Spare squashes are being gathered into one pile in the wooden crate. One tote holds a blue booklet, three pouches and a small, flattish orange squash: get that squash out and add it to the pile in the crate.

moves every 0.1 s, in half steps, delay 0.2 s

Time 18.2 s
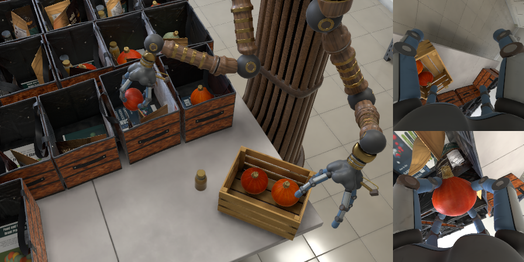C552 R434861575462587469432451446093t500436678i553500677m499548676r440501678e562824591 L617846439456584469513471405195t500610679i610500679m500390679r390500679e675833551

R542480406479520484500e538436446
R551488408479520484500e544438456
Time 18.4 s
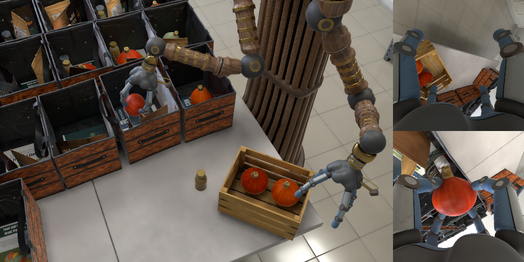C552 R437859567463587466427450453093t500435678i553500677m500548676r440501678e564820587 L617846439456584468513471405195t500610679i610500679m500390679r390500679e675833551

R558494413481520483500e551438464
R565500416483520482500e552438470
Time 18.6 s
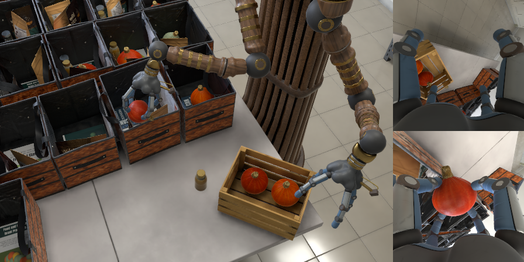C552 R442857557465586463420452463093t500435678i553500677m500548676r440501678e568813581 L617846439456584469513471405195t500610679i610500679m500390679r390500679e675833551

R569504420484518481500e550440475
R572506425484518481500e552442481
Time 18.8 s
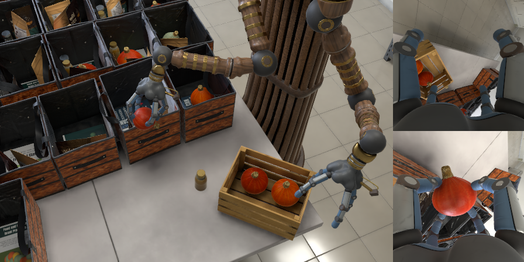C552 R451858544469586459413456475093t500435678i553500677m500548676r440501678e576803576 L617846439456584469513471405195t500610679i610500679m500390679r390500679e675833551

R577508430485518479500
R582508434485518479500
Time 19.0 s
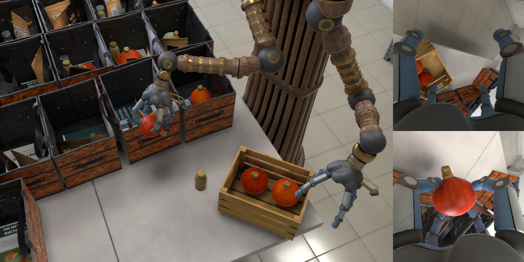C552 R459859536472585456409462484093t500435678i553500677m500548676r440501678e582797574 L617846439456584469513471405195t500610679i610500679m500390679r390500679e675833551

R587508438485518479500
R589508441485518479500e553440495
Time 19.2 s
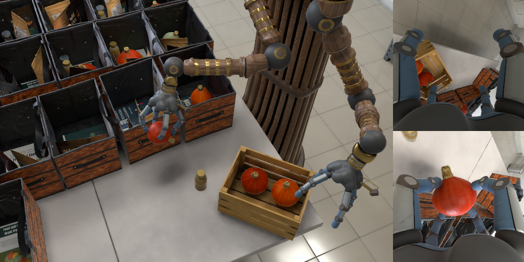C552 R468860528476585453405469493093t500435678i553500677m500548676r440501678e588791573 L617846439456584469513471405195t500610679i610500679m500390679r390500679e675833551

R590508448487518478500
R591510449489518477500
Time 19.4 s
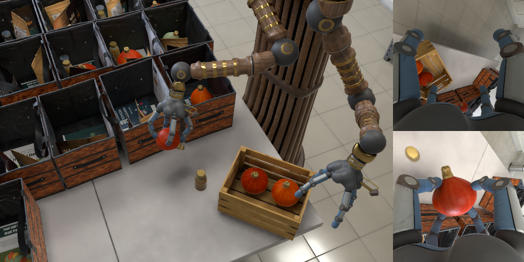C552 R478861521479584450403476501093t500435678i553500677m500548676r440501678e594785573 L617846439456584469513471405195t500610679i610500679m500390679r390500679e675833551

R592512451491518477500t500533490i464494485m506483494r540482484e545466513
R594514455495518475500e544502532
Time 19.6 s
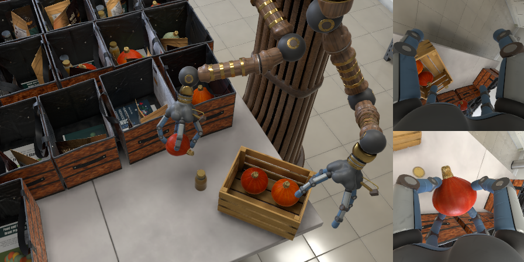C552 R486863517482584448402483507093t500435678i553500677m500548676r440501678e596781573 L617846439456584469513471405195t500610679i610500679m500390679r390500679e675833551

R596518458497518474500e540530544
R594522459500518472500e531534542
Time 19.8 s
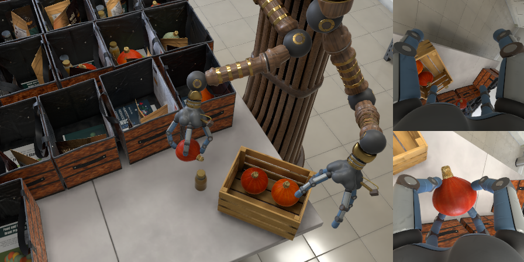C552 R499865510487584448401495516093t500435678i553500677m500548676r440502678e604778577 L617846439456584469513471405195t500610679i610500679m500390679r390500679e675833551

R594526459503516470500e520526530
R592530460508516470500e512512516
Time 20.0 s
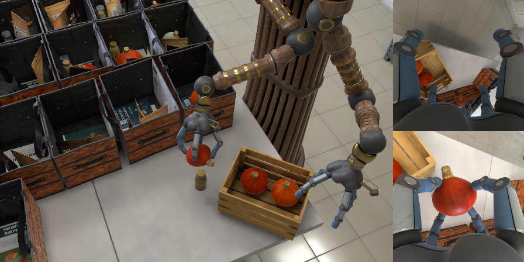C552 R509868505492585449403505523093t500435678i553500677m500548676r440502678e608782582 L617846439456584469513471405195t500610679i610500679m500390679r390500679e675833551

R589534462512516472500e507504508
R590536464514516473500t500534490r539482485e500500500
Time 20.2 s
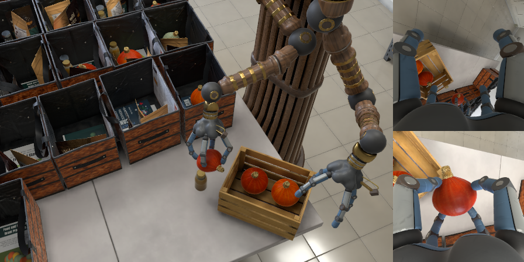C552 R520872501498588452406514530093t500435678i553500677m500548676r440502678e609784584 L617846439456584469513471405195t500610679i610500679m500390679r390500679e675833551

R591538470514516473500e498496497
R593538473516518477500e497496495
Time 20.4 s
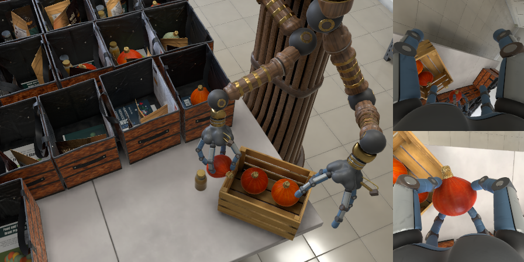C552 R530876497504590457410521537093t500435678i553500677m500548676r440502678e609784584 L617846439456584469513471405195t500610679i610500679m500390679r390500679e675833551

R594538475520518479500e497496495
R595540480520516483500e496502498
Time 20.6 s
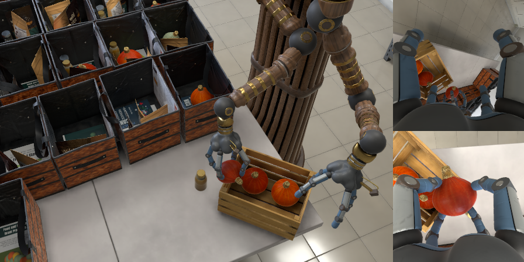C552 R540881494509592463415527545093t500435678i553500677m500548676r440502678e609783584 L617846439456584469513471405195t500610679i610500679m500390679r390500679e675833551

R594540487519516489500
R591544493516514495500
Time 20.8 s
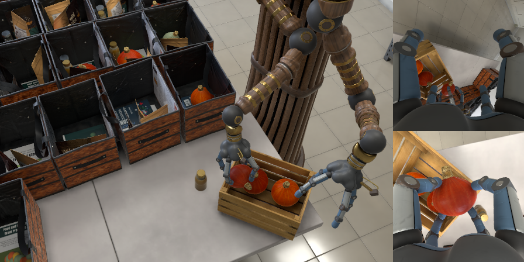C552 R551886491513595470419528552093t500435678i553500677m500548676r440502678e609784584 L617846439456584469513471405195t500610679i610500679m500390679r390500679e675833551

R587548498512512505500e512498509
R572556500505506513500i464493486m507484495e515508517
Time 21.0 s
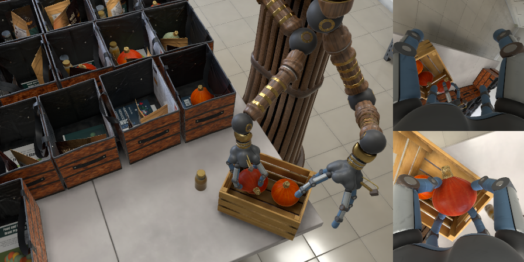C552 R561892490513596476423525559093t500435678i553500677m500548676r440502678e610783584 L617846439456584469513471405195t500610679i610500679m500390679r390500679e675833551

R555560498498500517500
R534562499495498519500
